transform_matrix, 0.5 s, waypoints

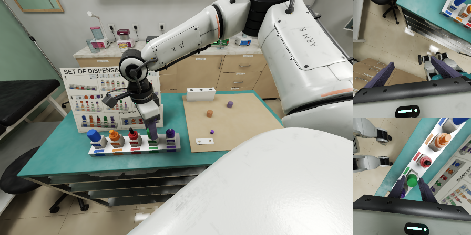R 424 -133 106, 0 0 -100, 100 -8 0, 48. L 330 310 250, 0 0 -100, 0 -100 0, 128. Base. Head -36 46. Camera 135 -47 481, 56 -41 -72, -59 -81 0
right matrix: 0.085 0.996 -0.004 0.424 0.996 -0.085 -0.002 -0.133 -0.002 -0.004 -1.000 0.106; gripper: 0.048
left matrix: 1.000 0.001 0.000 0.330 0.001 -1.000 -0.001 0.310 0.000 0.001 -1.000 0.250; gripper: 0.128
base: 0.000 0.000 0.000
head: -0.627 0.803

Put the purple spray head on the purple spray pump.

right matrix: -0.103 0.995 0.000 0.412 0.995 0.103 -0.001 -0.164 -0.001 0.000 -1.000 0.155; gripper: 0.030
